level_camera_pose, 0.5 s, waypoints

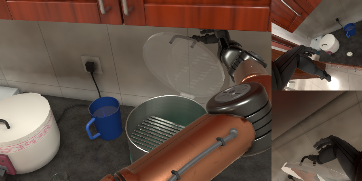R 120 495 864, -78 14 61, 60 -7 79, 29, tips 13 20 105, 18 61 105, 3 63 104, -10 56 102. L -410 412 520, 0 100 0, 44 0 -90, 81, tips 13 10 103, 18 -89 104, 3 -89 105, -11 -90 102. Camera 1788, -8 61 78, 99 13 0
R530624466422514561560493579029t500500500i500500500m500500500r500500500 L397603380500600500544500410081t500500500i500500500m500500500r500500500

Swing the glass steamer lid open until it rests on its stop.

R536622449432504573573490568027t499500500i499499500m500497500r499503500 L398603380
